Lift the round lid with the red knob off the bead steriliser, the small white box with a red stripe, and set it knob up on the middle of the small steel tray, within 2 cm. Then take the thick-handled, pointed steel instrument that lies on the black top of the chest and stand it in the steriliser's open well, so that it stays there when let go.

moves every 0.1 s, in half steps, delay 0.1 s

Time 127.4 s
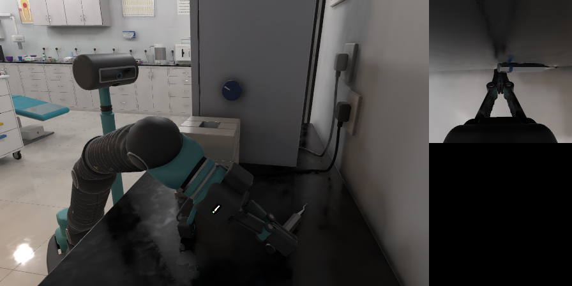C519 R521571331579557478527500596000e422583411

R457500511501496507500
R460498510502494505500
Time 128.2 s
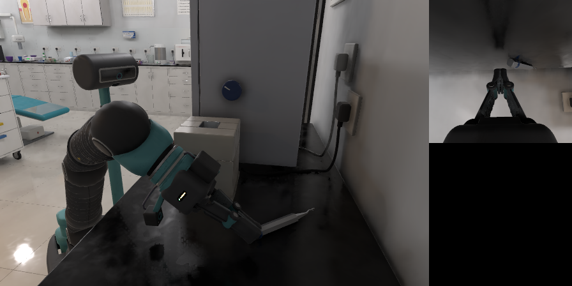C519 R511567334578560484520500598000e417579413

R498468532499474493540
R498478534499474493540
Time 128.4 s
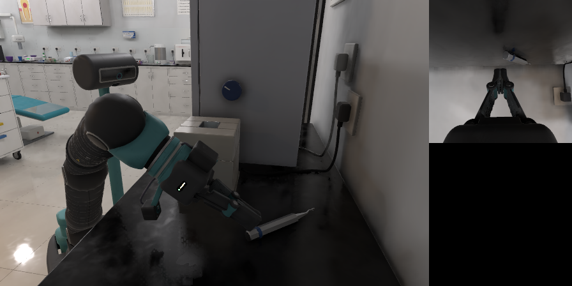C519 R511563338581558492510500599006e418582409

R497484531501478494540
R496490522501482494540
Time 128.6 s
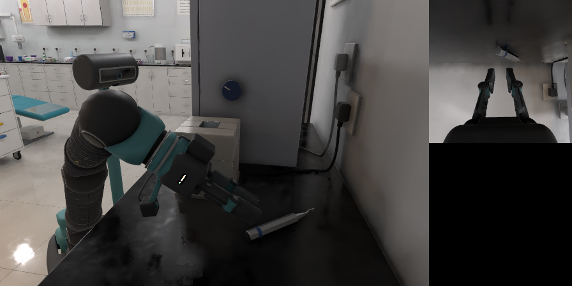C519 R511561341583556498502500600043e418582409

R499496511502490496523
hold
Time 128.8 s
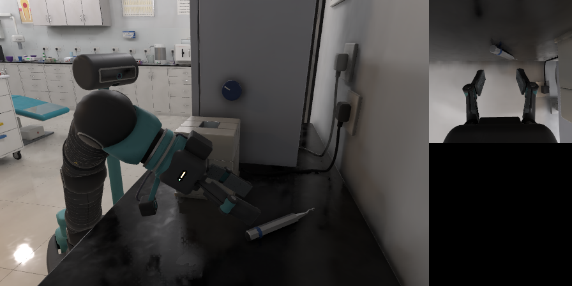C519 R511561342584555502498500600066e417582409

hold
hold
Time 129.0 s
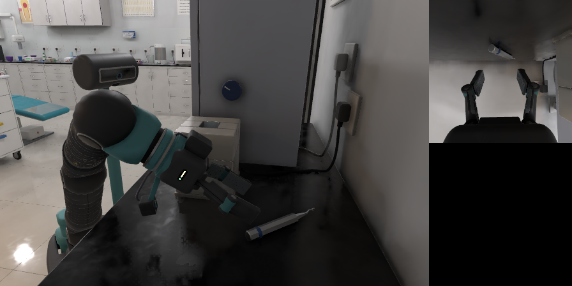C519 R511560343584554502497500600066e417582408

R506506505499496497500
R517512510499492497493
R533520515500488496500
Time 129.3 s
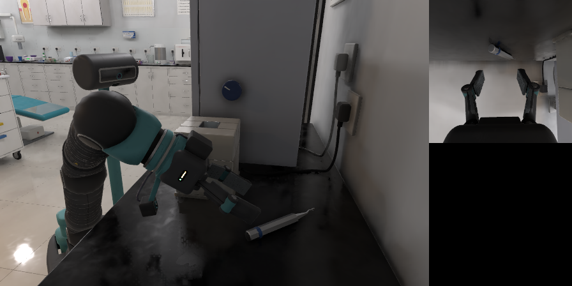C519 R512561343584554504495500600066e418582409

R545530516501484494487
R548536515501486494500
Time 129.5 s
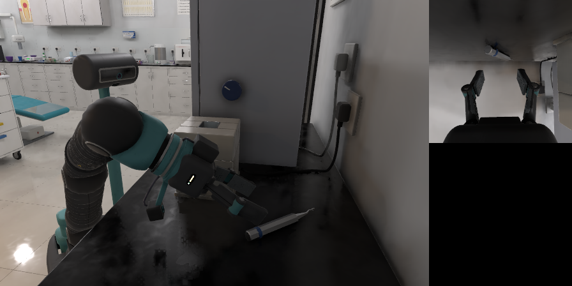C519 R516564345585552508491500600058e420583408

R546536510502490496500
R534528507
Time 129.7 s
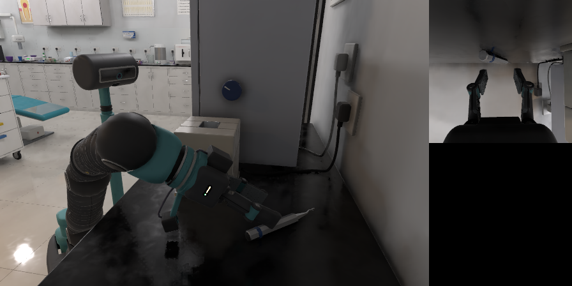C519 R520567346585551511487500599053e421584408

R523526502
R512512503
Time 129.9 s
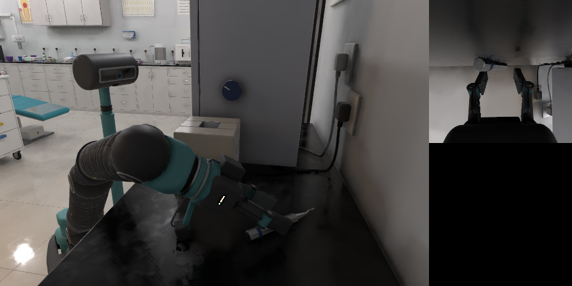C519 R524570347585550513485500599053e423585407

R507508499
R503504499
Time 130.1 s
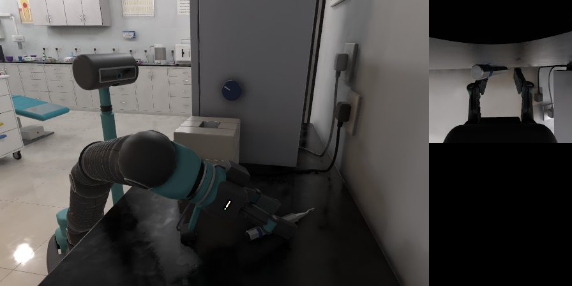C519 R526572347585550513485500599053e423585408

hold
hold
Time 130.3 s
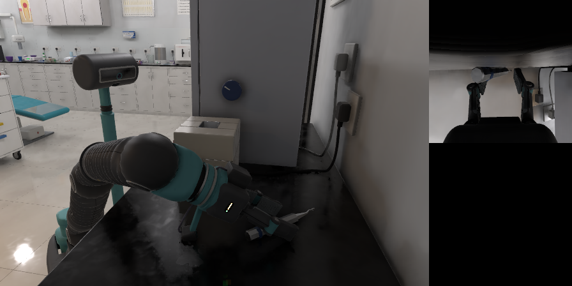C519 R526573347585550513485500599053e423585408

R500500500500500500460
R500500500500500500460
R500500500500500500460
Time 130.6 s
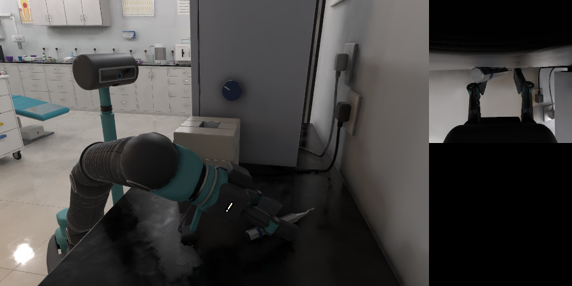C519 R526573347585550513485500599053e423585408

hold
R498500499500500500460
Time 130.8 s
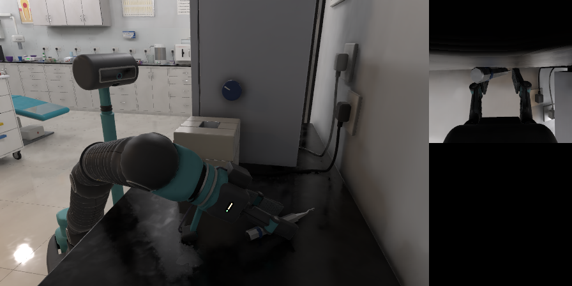C519 R526573347585550513485500599030e423585408

R498500499500500500470
R500500500
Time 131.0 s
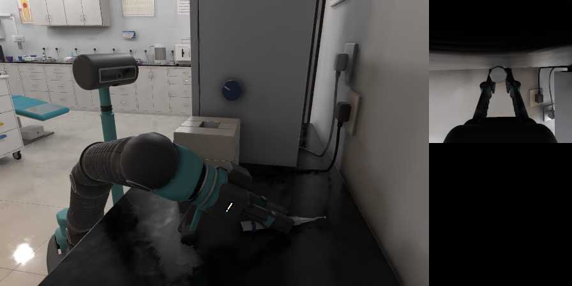C519 R526572347585550513485500599017e423585408

hold
hold
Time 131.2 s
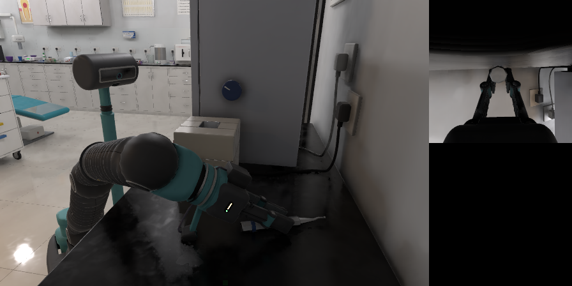C519 R526572347585550513485500599017e423585408

hold
R500498500
R497496501
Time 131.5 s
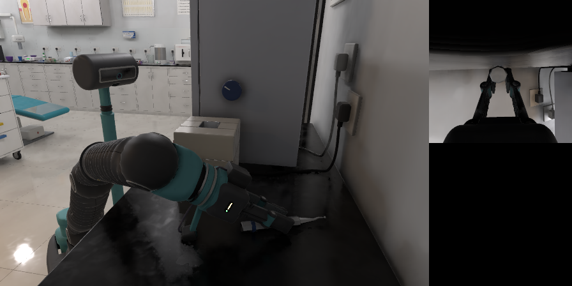C519 R526572347585550513485500599017e423585408

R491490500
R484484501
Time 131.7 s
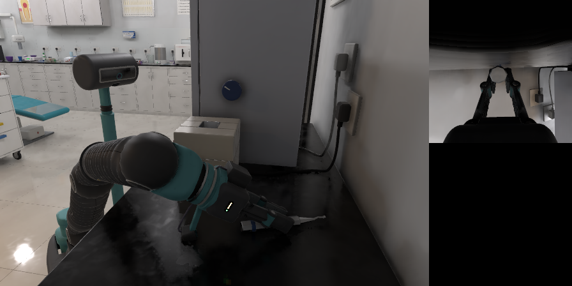C519 R526572347585550513485500599017e423585408

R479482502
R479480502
